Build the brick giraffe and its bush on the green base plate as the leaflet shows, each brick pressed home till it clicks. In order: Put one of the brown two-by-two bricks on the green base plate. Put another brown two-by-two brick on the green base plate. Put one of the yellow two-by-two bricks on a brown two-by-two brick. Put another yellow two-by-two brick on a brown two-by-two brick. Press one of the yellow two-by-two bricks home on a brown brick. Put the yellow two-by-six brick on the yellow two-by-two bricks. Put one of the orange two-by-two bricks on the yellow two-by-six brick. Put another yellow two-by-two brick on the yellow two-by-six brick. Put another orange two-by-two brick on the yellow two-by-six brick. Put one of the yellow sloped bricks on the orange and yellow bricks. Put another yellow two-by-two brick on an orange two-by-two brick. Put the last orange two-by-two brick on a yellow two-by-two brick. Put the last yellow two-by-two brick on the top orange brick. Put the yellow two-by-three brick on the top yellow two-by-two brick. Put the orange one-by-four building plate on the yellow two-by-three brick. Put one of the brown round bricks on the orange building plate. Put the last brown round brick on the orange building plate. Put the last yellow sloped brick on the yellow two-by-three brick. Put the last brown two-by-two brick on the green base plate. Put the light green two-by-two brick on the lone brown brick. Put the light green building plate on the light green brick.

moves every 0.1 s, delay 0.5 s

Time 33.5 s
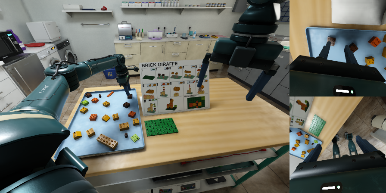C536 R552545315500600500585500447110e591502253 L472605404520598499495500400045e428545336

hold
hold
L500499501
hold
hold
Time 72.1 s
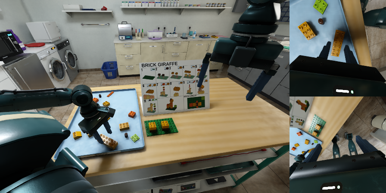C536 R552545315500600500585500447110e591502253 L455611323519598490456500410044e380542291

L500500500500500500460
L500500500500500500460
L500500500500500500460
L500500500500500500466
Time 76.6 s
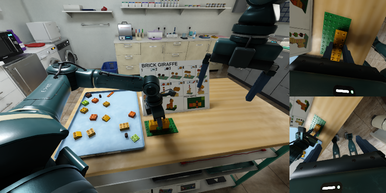C536 R552545315500600501585500447110e591502253 L515607342521598504516501401031e429544337

hold
hold
hold
L500500500500500500513
hold
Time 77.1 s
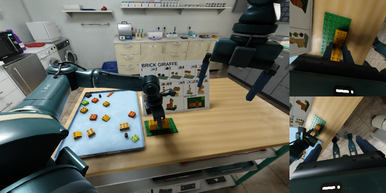C536 R552545315500600500585500447110e591502253 L515607342520598504516501401031e429544337

hold
hold
L497493500
L493480501500499501500
L488474504500495502500
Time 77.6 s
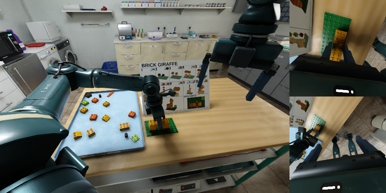C536 R552545315500600500585500447110e591502253 L515607342520598504516501401043e429544337

L484479507499488503500
L480487511499484503500
Re500500499 L478493513499483503500e487493495
L478498514498482503500
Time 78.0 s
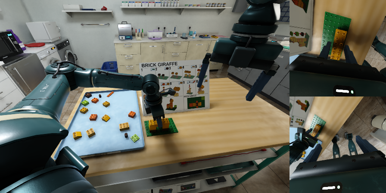C536 R552545315500600500585500447110e591502253 L514604342520598504516501401044e429544337

L478501515498482504500
L478503515498483504500
L478505515498483503500
L478506514498483503500
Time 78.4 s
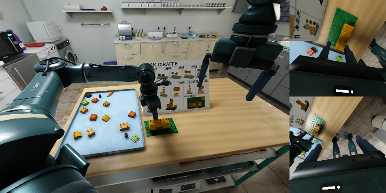C536 R552545315500600500585500447110e591502253 L505596346515599506536500407044e423540334

L478508514498483503500
L480509514497483503500
L480509514497483503500
L480510513497483502500
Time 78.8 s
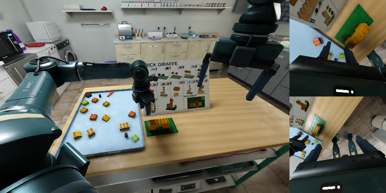C536 R552545315500600500585500447110e591502252 L497596352509599506557500418044e419539333

L481511513497483502500
L483513512498485502500
L486515510499491501500
L491513506500496500500
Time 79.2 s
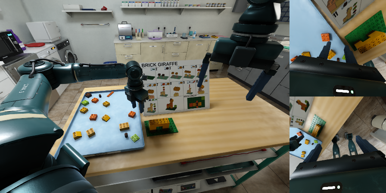C536 R552545315500600500585500447110e591502252 L487600358503600504576500436044e416541331

L496506503500499500500
hold
hold
hold
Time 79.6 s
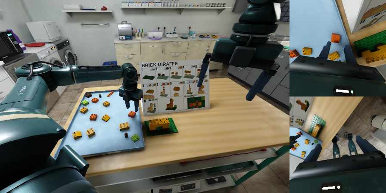C536 R552545315500600500585500447110e591502252 L479606364500600500590500456044e413543329

hold
hold
hold
L501500500
hold
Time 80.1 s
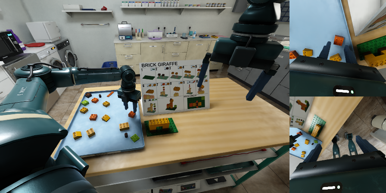C536 R552545315500600500585500447110e591502253 L478608364500600500590500456044e412543329

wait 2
L500508499e501498501
L500516498500499500500
L501519499
L500519499
L500514499
L500508500
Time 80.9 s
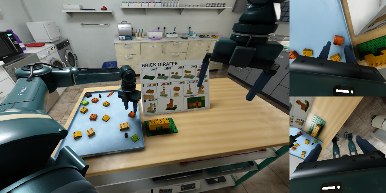C536 R552545315500600500585500447110e591502253 L478608364500600500590500456044e413543329

hold
hold
L500500500500500500460
L500500500500500500460
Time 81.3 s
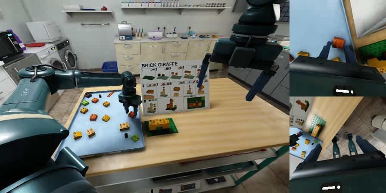C536 R552545315500600500585500447110e591502252 L478616364500600500590500457044e414545330

L500500500500500500462
hold
hold
hold
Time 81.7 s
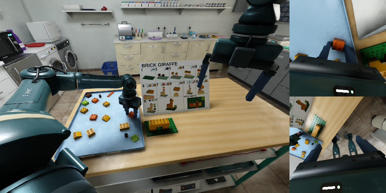C536 R552545315500600500585500447110e591502253 L478618364500600500590500457044e414545330

L504486497500499500500
L509473492500497500500
L516470487500491500500
L521476482500485500500
L524481479499482500500
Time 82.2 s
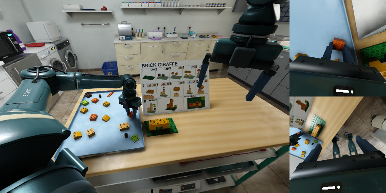C536 R552545315500600500585500447110e591502253 L478618364500600500590500457031e414545330

Re500501500 L525484477499482500500e515492507
L526486477500482499500
L528487477500482499500
L528489476499482500500
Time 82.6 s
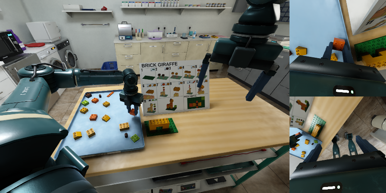C536 R552545315500600500585500447110e591502253 L482609361500600500593500463031e414543330

L527492476499483500500
L523498480500488499500
L517504485500493499500
L509506491
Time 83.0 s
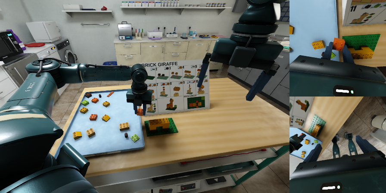C536 R552545315500600500585500447110e591502253 L493601351500600500599500490031e420540333

L503505497
hold
hold
hold
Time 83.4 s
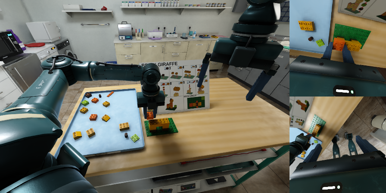C536 R552545315500600500585500447110e591502253 L504598342500600500599500513031e430539337

L500501500500500501500
L500503499501500502500
L500504499
L500503500
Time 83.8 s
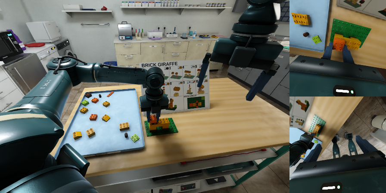C536 R552545315500600500585500447110e591502253 L507600339500600500599500515031e432540338

L500503500
L500504500e501498500
L500509499
L500514499499500500500
L500515499
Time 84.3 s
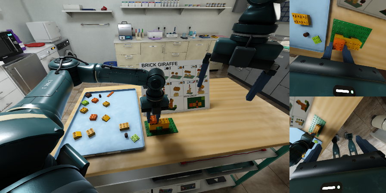C536 R552545315500600500585500447110e591502253 L507601339499600501599501516031e433540338

hold
L500510499
L500506500500500501500
L500505500
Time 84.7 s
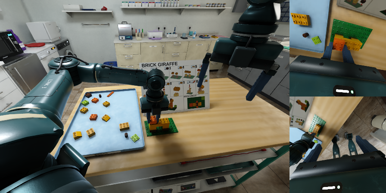C536 R552545315500600501585500447110e591502253 L507601340499600502599501516031e433540338

hold
hold
hold
L500501500
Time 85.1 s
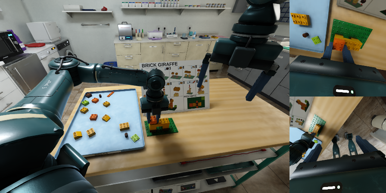C536 R552545316500600501585500447110e592502253 L507601340499600501599501516031e433540338

L500497500
L501496499500499500500
hold
L500500499
L500502500
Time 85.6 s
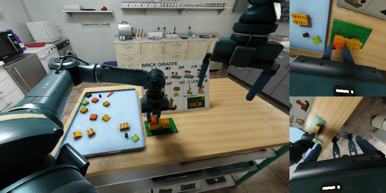C536 R552544315500600501585500447110e591502253 L507601340499600501599501516031e433540338

L500504500
L500505500
L500509500
L500513500
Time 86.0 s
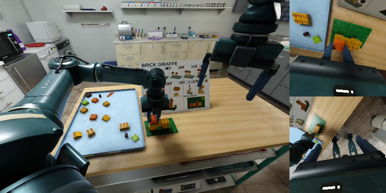C536 R552544315500600500585500447110e591502253 L507600339498600501599501516031e433540338

L500513500499500500500
L500510500
L500506500
L500501500
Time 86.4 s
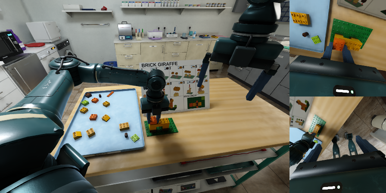C536 R552544315500600501585500447110e591502253 L507602339498600502599501516031e433540338

L500500500
hold
hold
L500500500500500500513
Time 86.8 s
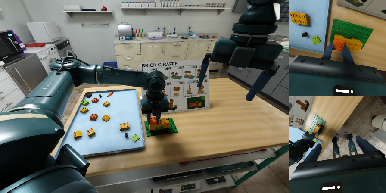C536 R552545315500600501585500447110e592502253 L507602339499600501599501516031e433541338

hold
hold
hold
L497492500500501501500
L492478500500502501500
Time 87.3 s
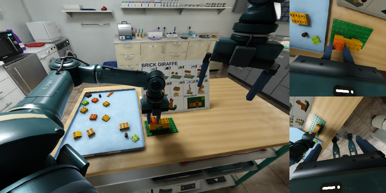C536 R552544315500600500585500447110e591502253 L507602339499600501599501516031e433541338

L481473499500506500500
L467479498500512500500e466491488
L458489498500517500500e458496483
L455497498500519500500e456503479
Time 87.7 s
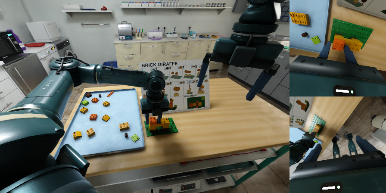C536 R552544315500600500585500447110e591502253 L507602339498600501599501516044e433540338

L454502498500519500500e456506475
L454504498500518500500
L454506498500518500500
L454508498500518501500
